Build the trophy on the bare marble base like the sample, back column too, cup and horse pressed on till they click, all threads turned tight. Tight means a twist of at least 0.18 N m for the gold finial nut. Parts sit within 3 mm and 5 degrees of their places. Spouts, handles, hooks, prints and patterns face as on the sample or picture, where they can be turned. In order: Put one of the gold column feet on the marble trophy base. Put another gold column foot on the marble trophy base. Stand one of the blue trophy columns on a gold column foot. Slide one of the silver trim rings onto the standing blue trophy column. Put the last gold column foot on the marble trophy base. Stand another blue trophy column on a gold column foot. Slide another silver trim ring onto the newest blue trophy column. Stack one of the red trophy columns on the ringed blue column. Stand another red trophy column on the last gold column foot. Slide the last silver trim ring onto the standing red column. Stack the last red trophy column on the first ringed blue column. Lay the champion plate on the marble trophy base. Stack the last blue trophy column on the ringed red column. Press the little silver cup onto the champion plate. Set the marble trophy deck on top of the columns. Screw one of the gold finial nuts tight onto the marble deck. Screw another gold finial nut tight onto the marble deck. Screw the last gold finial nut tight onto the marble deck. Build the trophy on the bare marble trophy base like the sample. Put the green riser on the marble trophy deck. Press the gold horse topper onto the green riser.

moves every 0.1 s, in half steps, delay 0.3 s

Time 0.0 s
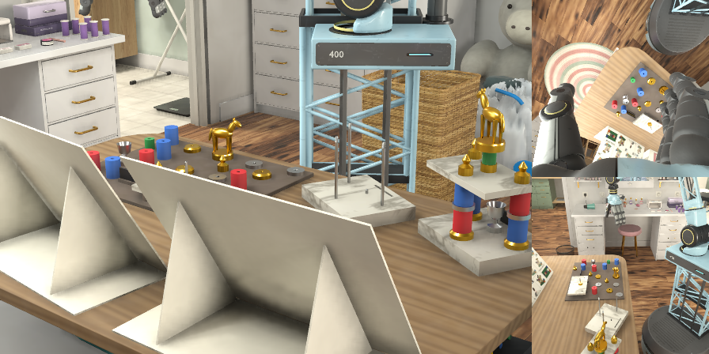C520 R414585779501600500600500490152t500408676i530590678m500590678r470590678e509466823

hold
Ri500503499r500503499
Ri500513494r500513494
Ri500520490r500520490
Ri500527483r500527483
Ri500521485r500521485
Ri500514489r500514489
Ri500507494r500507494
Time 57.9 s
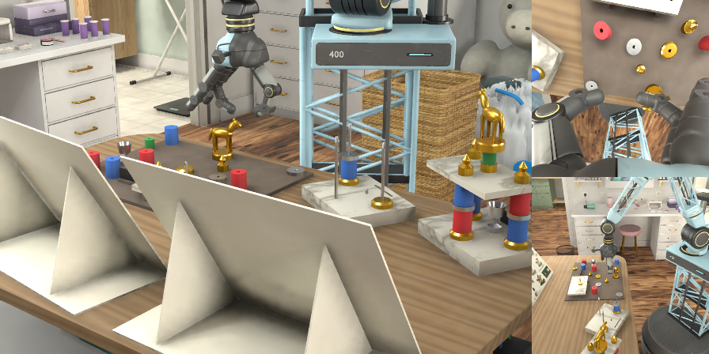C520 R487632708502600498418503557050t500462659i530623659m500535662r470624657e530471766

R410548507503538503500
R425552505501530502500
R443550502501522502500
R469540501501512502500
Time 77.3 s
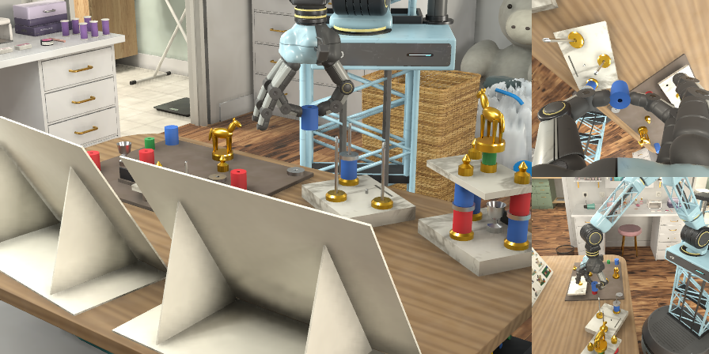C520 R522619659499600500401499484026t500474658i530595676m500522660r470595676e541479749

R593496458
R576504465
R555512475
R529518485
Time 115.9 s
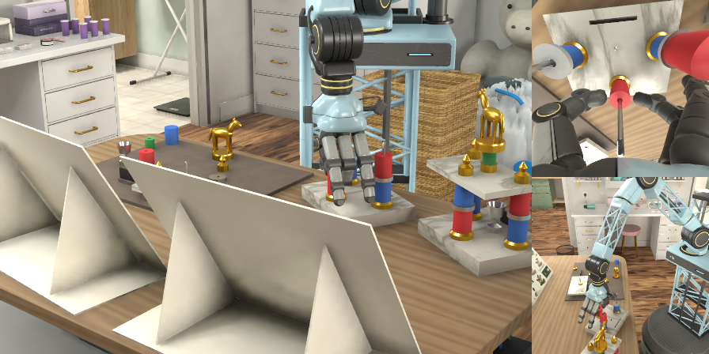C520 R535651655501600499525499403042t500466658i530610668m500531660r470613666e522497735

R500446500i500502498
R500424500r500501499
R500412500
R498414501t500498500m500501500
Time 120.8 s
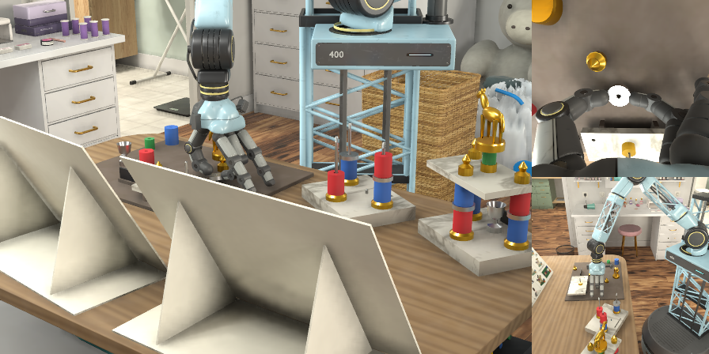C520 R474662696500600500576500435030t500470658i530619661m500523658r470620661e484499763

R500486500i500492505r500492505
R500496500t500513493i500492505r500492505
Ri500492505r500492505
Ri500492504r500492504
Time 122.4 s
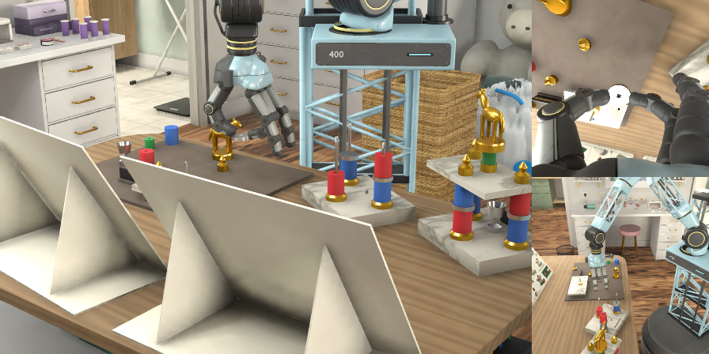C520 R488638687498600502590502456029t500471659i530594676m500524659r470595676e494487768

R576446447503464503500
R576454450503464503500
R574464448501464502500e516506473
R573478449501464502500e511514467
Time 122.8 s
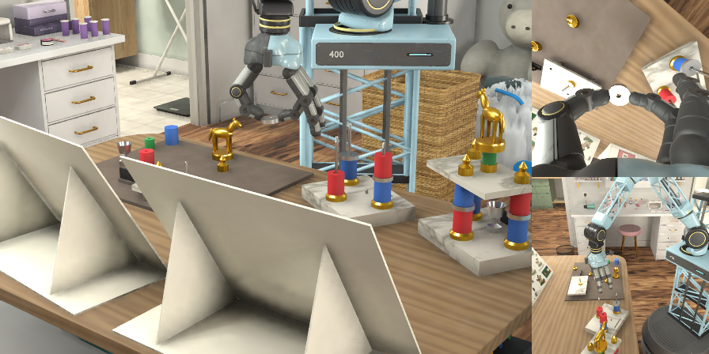C520 R505624675495600503599505484029t500471659i530594676m500524659r470595676e501484765

R567492452500466503500e511518461
R568508453500468503500
R567516455500468503500
R556526461500472503500
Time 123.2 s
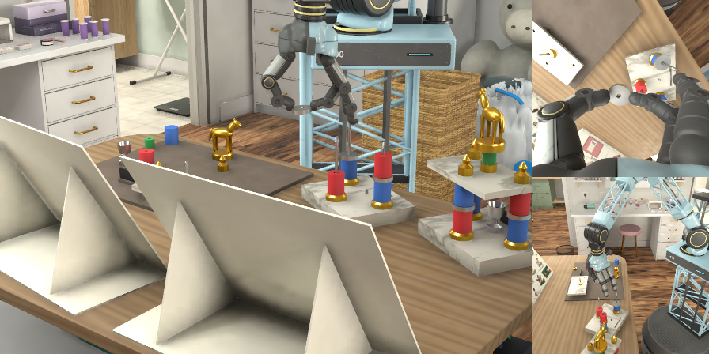C520 R521617665493600502599507510029t500471659i530594676m500524659r470595676e506485760

R542530471500480503500
R524528485498488501500
R509522495
R500512500
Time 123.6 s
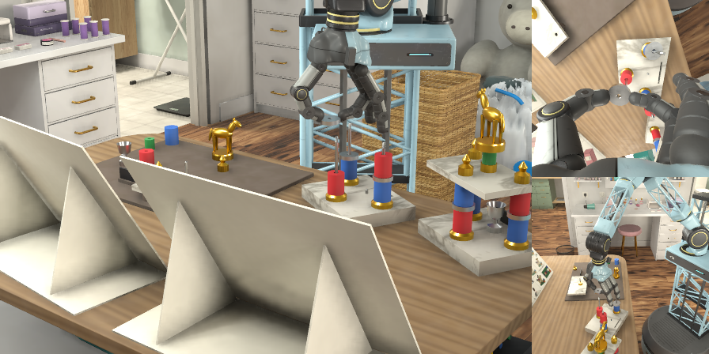C520 R533621656490599501595509530029t500471659i530594676m500524659r470595676e509490750

hold
hold
hold
hold
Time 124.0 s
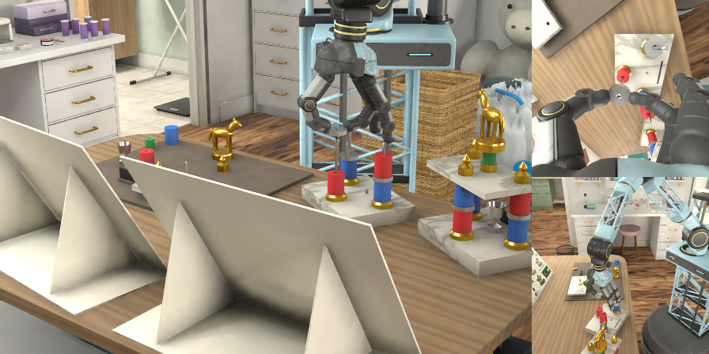C520 R535625655490599500594510534029t500471659i530594676m500524659r470595676e509492746

R501504502
R500508503497500503500
R500512503
R501512502
R500512500
R499510498
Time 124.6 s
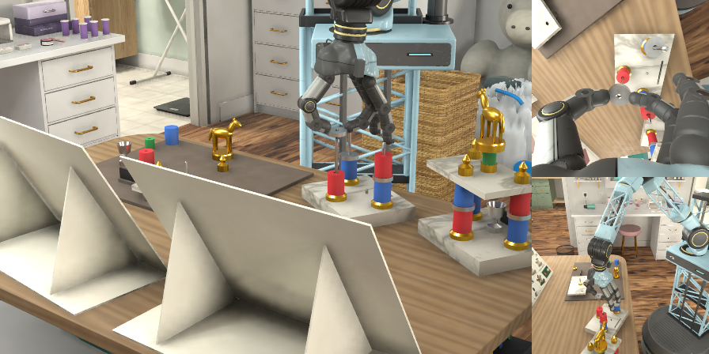C520 R535626655489599499594511534029t500471659i530594676m500524659r470595676e510492746

R500506500
hold
hold
hold
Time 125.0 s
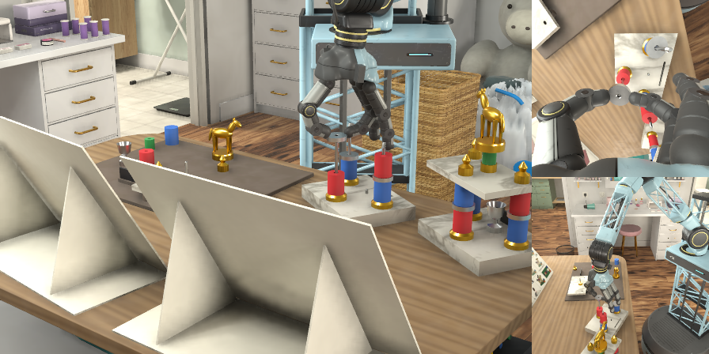C520 R535629655489599499594511533029t500471659i530594676m500524659r470595676e510493745

R500510500
R500526500
R500548500t500513492m500483493
R500564500
R500562500498500501500e492530473
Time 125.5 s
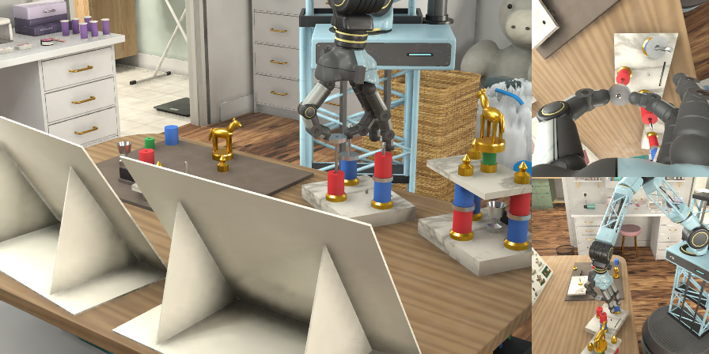C520 R535629655489599499594511533029t500471659i530594676m500524659r470595676e510493745

R500550500t500510495m500486495e493524480
R500532500t500503498m500495498e497516487
R500520500t500499500m500500499e499510490
R500508500m500501500e500502497
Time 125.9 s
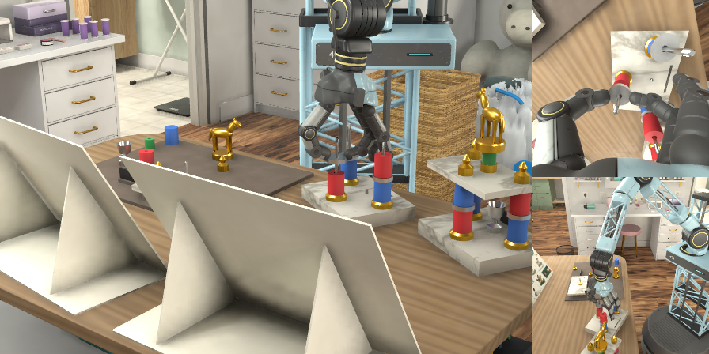C520 R535641655488599499594512533029t500472658i530594676m500524660r470595676e509498740

Rt500499500
R500500500t500498500m500501500
Rt500496500m500503500
Rt500493500i500510495m500508500r500510495
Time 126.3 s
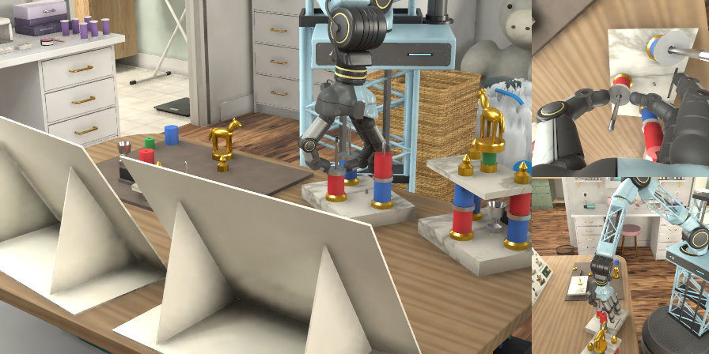C520 R535646655488599498594512533030t500471658i530594676m500525660r470595676e509501737

Rt500493500i500517491m500509500r500519489
Rt500496500i500517491m500506500r500520488
Rt500498500i500516489r500518488
R500498500i500514490r500513491
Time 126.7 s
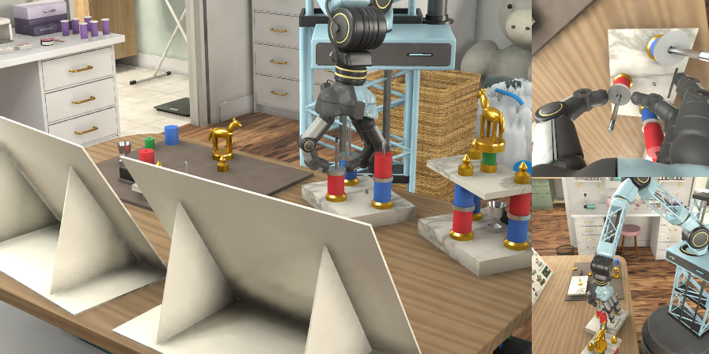C520 R535646655488599498594512533037t500468658i530596675m500528660r470596675e509501737

R500488500i500511492r500508494
R500472500i500506495r500504496
R498446501
R498424501t500501500i500502498m500498500r500501499
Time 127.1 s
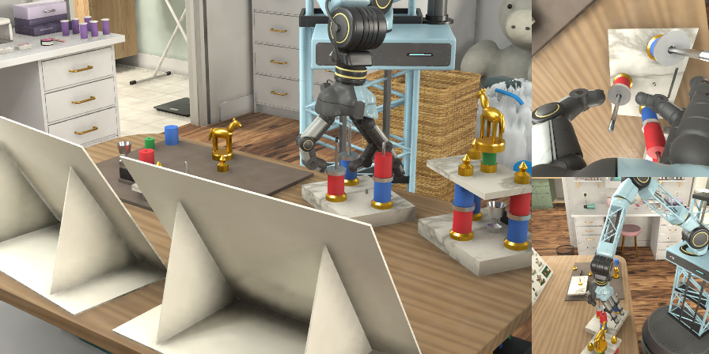C520 R535646655488599498594512533047t500464658i530618662m500534660r470620661e509501737

R490406506t500500501i500501499m500499500
R479402516502500499500t500505499i500498502m500490497r500503498
R461416526t500501500i500501500m500499500r500503497e485460564
R447438533500500497500t500499500m500499500e478468562
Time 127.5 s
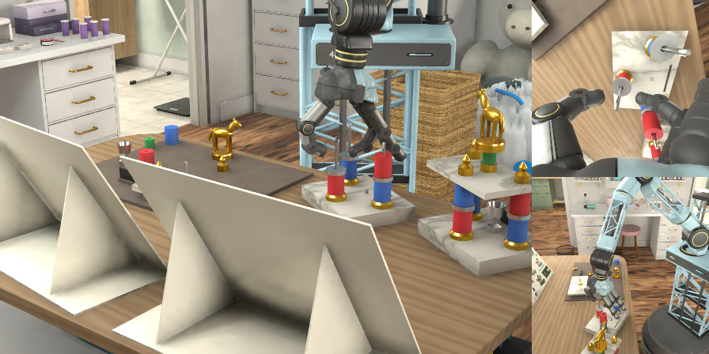C520 R535636655488599498593512533047t500464658i530624658m500534660r470620661e510495742

R434468540502502496500t500501500m500502501
R429490544
R422512550503500497500
R413520555
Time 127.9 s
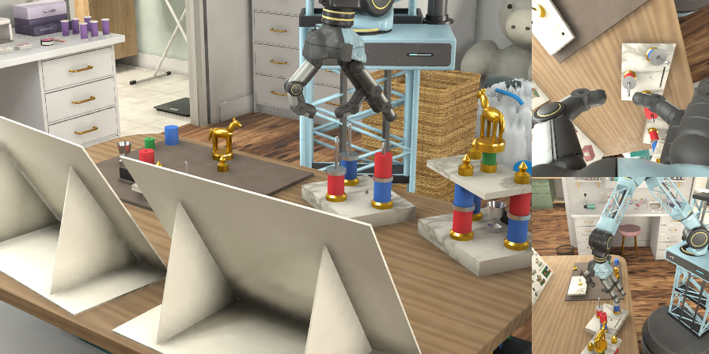C520 R530619659488599498593512534040t500466658i530625657m500529659r470623658e507487755

R407524558500500497500
R408524559500500497500e454504551
R408526559500500497500e453508549
R408526559502500496500
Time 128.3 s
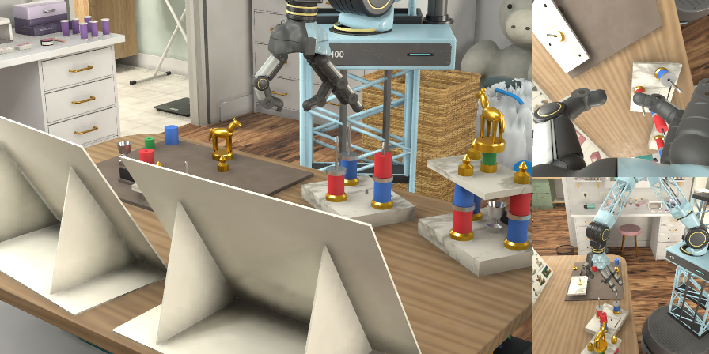C520 R512619670491600499594509533041t500466658i530624658m500530660r470624657e501484765

R410524558
R410524558500500497500
R410524558500502497500
R410526558500502497500
